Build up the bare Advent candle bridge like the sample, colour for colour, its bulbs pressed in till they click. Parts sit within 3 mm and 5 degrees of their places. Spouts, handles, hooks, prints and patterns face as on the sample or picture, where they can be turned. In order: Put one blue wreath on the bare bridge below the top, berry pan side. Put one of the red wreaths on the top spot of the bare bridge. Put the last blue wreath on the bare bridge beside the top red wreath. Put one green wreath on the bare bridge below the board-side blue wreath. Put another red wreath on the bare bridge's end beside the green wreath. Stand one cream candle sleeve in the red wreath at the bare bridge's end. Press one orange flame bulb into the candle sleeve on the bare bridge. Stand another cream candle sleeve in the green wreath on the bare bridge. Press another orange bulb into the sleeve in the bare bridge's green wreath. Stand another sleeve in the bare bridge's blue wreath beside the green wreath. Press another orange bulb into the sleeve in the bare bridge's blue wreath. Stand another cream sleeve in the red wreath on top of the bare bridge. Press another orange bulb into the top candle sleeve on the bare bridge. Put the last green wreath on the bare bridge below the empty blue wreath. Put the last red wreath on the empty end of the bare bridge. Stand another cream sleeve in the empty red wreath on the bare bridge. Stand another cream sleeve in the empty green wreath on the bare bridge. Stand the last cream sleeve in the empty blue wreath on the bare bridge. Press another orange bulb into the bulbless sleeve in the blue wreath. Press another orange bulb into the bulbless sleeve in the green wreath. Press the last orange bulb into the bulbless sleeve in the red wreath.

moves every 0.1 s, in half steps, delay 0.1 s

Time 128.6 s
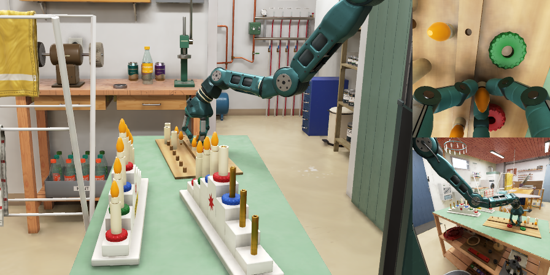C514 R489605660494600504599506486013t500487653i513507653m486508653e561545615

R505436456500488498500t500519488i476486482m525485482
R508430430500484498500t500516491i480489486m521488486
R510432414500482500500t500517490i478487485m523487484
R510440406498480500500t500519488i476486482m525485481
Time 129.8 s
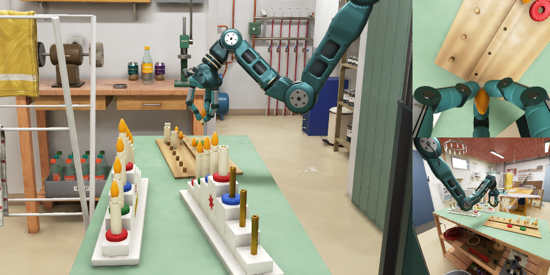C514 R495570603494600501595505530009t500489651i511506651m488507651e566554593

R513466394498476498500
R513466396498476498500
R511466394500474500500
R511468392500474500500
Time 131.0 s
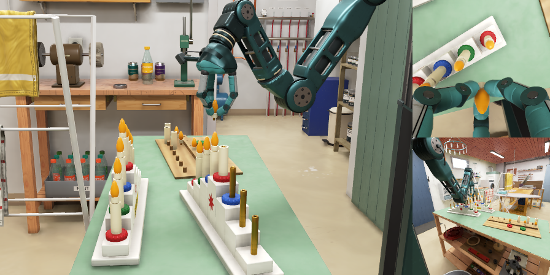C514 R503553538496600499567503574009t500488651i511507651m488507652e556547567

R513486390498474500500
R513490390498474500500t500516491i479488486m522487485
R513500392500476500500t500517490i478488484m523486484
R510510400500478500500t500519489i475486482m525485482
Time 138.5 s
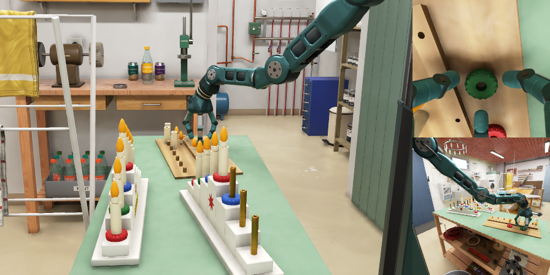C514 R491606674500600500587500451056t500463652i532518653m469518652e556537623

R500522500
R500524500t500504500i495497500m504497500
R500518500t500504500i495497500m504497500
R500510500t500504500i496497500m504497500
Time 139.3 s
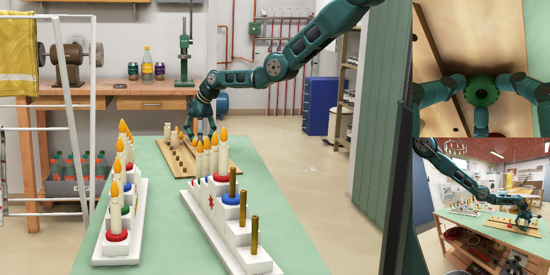C514 R491610674500600500587500451039t500472652i524514653m476514652e555535624

Rt500502500i496498499m504498499
Rt500508497i489494495m511494495
R502504498t500514494i482490491m517490491
R502482498500500502500t500515494i481489491m519489491
R502454492500498504500
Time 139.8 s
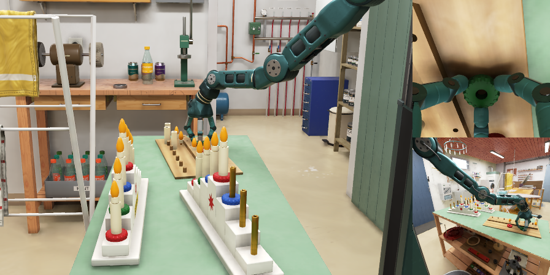C514 R491609674500600500587500451035t500474652i522512652m477513652e556537623

R503430474500490506500
R507424448498482508500
R512432422500474510500
R512442406500468508500
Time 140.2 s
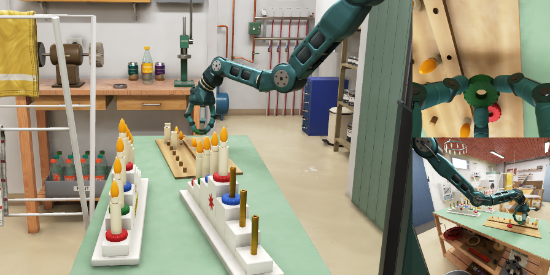C514 R492594664494600500592506462034t500475652i522512652m477513652e563546616

R512450398500466506500
R513454394502464506500
R515460390502462504500
R515462390502462504500
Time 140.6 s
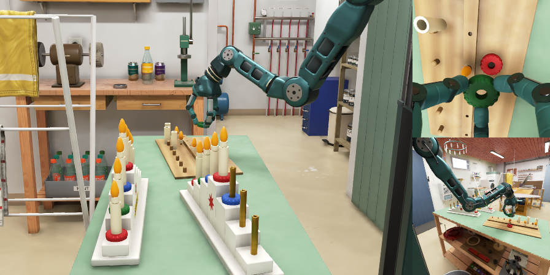C514 R495585645489599500598511483034t500475652i522512652m477513652e568552608

R513462390502462504500
R513464390502462502500
R513466390502462502500
R513468390502462502500
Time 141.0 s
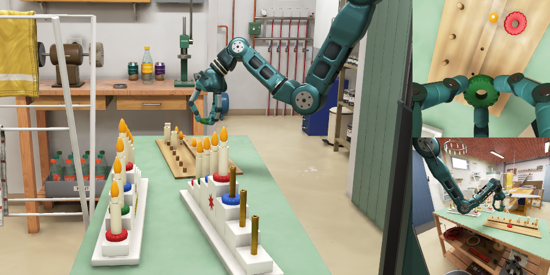C514 R498576619486599499598514514034t500475652i522512652m477513652e573556597

R513468390504462502500
R513468388504462502500
R513468388504462500500
R513468390504462500500
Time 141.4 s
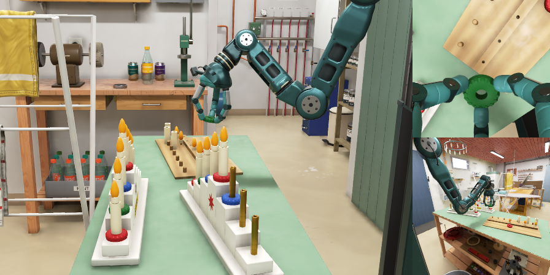C514 R501570598485599499591514538034t500475652i522512652m477513652e574557592

R513470390504464500500
R513472390502464500500
R513470388504462500500t500511495i485491493m515491493
R513470390504462500500t500513495i483490492m517490492
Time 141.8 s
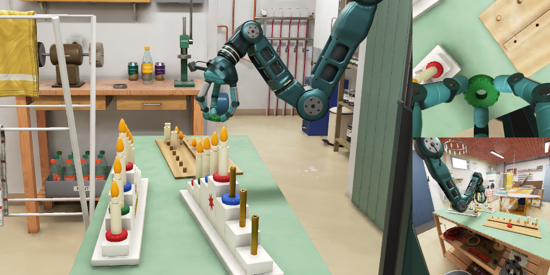C514 R503564575485599499578513561034t500475652i522512652m477513652e572557585

R515472390504462500500t500509497i488493495m513492495
R515472390504462500500t500511496i486492494m514491494
R513474388504462498500t500509496i487493494m513492494
R513474388504462498500
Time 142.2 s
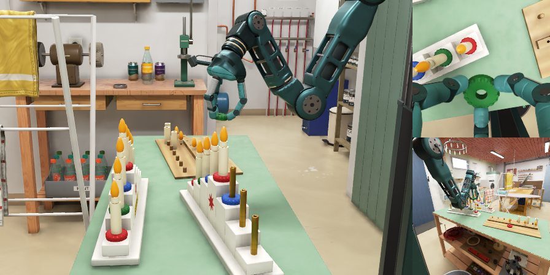C514 R507557548485599499555509583035t500474652i522513652m477513652e564553574

R513476390504462498500
R513476390504464498500
R513478390504464498500m513492495
R513478388504462498500
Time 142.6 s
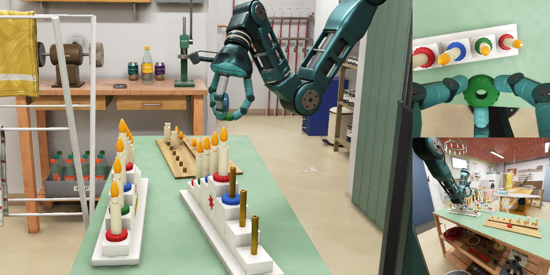C514 R509552528487599499533505594035t500474652i522513652m477513652e560549564

R515480390504462498500t500511496i485492493m515491493
R515484390502462498500t500512495i484491492m517490492
R513488390502462496500t500514495i482490491m518489491
R513492390502462494500m518489491
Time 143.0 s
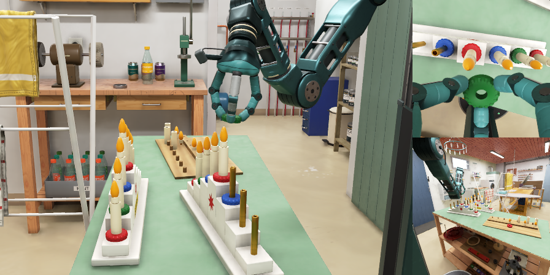C514 R512549504489599499506501600035t500474652i522512652m477513652e556541550

R513500390502462494500m518489491
R513510394502464494500m518489491
R512528404502468494500
R508548420500472492500
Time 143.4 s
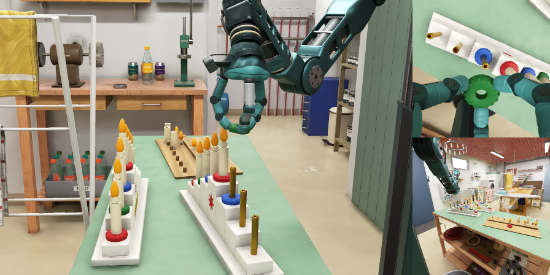C514 R515550481494600500479499598034t500475652i522512652m477513652e554531537

R505574444498480492500
R501590468498490494500
R500588488500496496500
R498570498498498498500
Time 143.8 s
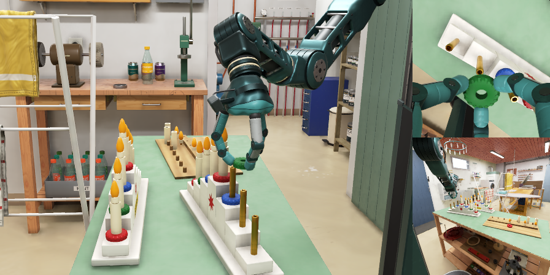C514 R516566470500600501467499594034t500475652i522512652m477513652e554527532

R498538502
Rt500509496i488493494m513492494
R500500502m513492494
Rm513492494
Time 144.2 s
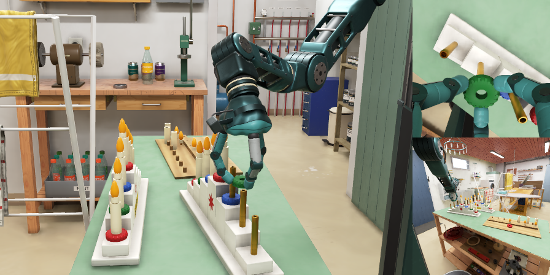C514 R516572470500600500466500594035t500474652i522513652m477513652e555528534

R500502500i487493495
R502506500
R502512500
R502518500
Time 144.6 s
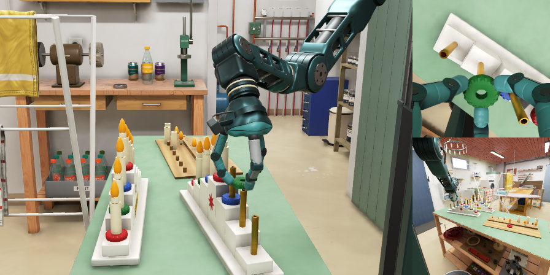C514 R517573470500600500466500594035t500474652i522513652m477513652e555529534

R502520500
R500526500
R500532500498500498500
R500542502494500498500
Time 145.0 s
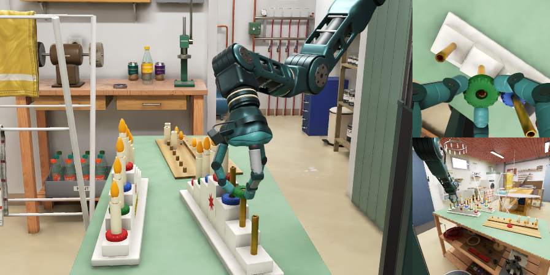C514 R517579470500600500466500594035t500474652i522513652m477513652e556530534

R500548502492500498500
R500552504492500498500
R500550502492500498500t500510496i486493494m514491494
R500540502i486493494m513491494
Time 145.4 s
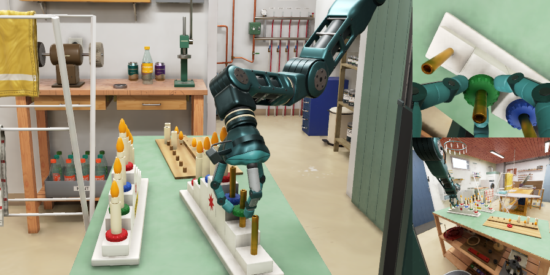C514 R517590470502600494466507594035t500474652i522513652m477513652e556533537

R500528502t500512496i484492493m515490493
R500514502t500509496i487493494m512492494
Ri487493494m512492494
Ri487493494m512492494
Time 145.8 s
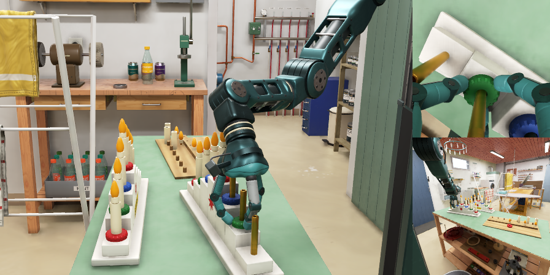C514 R517594470502600493466507594035t500474652i522513652m477513652e556533537

Rt500509497m512492495
Rt500507498i490495496m509494496
R500502500t500502499i497498499m503498499
R500498500t500499500i501500500m499500500
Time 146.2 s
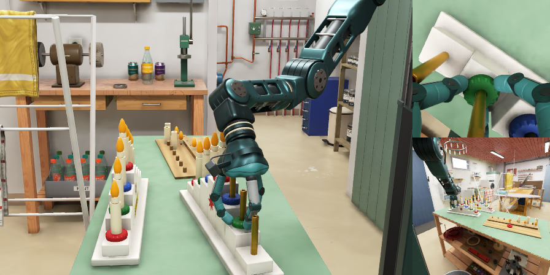C514 R517594470502600493466507594035t500474652i522513652m477513652e556533537

R500476500500504500500i501501500
R500448500500506500500t500498500i501501500m499501500
R500418502500510502500t500498500i502501500m498501500
R498398504500514506500t500494500i506503500m495503500
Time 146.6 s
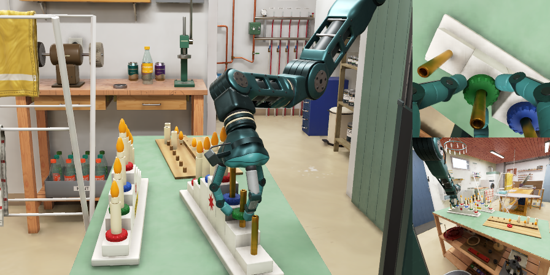C514 R516587470502600493469507595040t500472652i524514653m475514652e557534538

R496390506500516508500t500493500i508504500m493504500
R490390510500516508500t500494500
R480394520500518508500
R469400529500520510500
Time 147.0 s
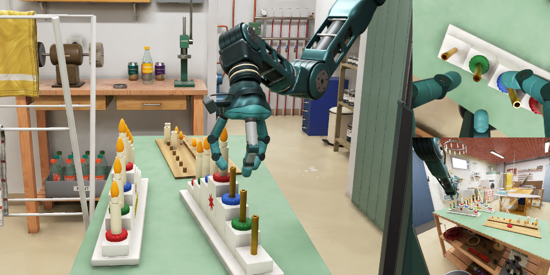C514 R514561473494600492482507598056t500464652i531518653m468518652e556533537

R457412545500520512500
R445426559498520514500
R436446570498518512500
R432460576498518512500
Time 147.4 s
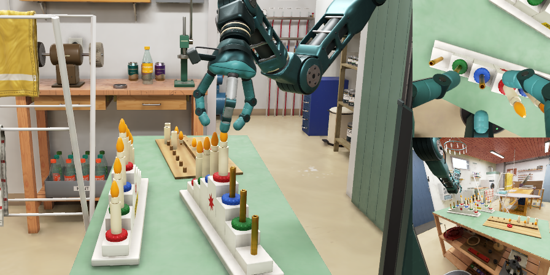C514 R505546482485599492494507600056t500464652i532518653m468518652e553531538

R432474582498516510500
R434484586498514508500
R436494590498512508500
R440498595498510508500
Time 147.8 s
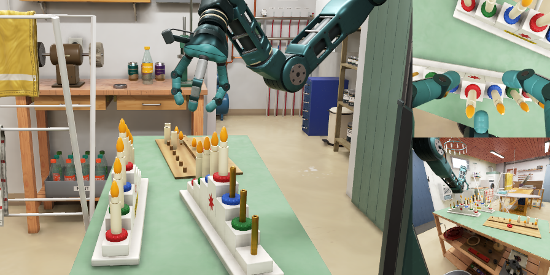C514 R488541503476597492506510599056t500464652i532518653m468518652e545531549

R446504599498510506500
R450508599498510504500
R454512601500510504500
R459514603500510504500
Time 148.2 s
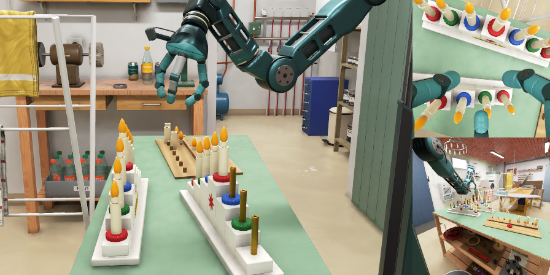C514 R478542521473596492512512599056t500464652i532518653m468518652e542533559

R465516603498508502500
R469518605498508502500
R475520607500506500500
R483522610500506500500
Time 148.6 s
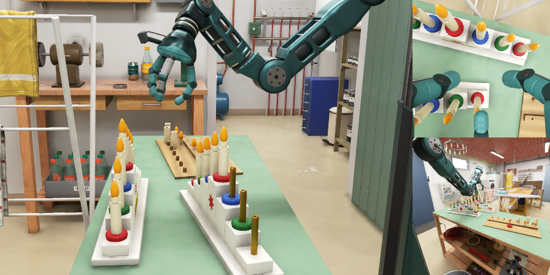C514 R471545543471595493518513598056t500464652i532518653m468518652e541535571

R489524610500506500500
R493524608500506500500
R499526608500506498500
R505528608500506496500
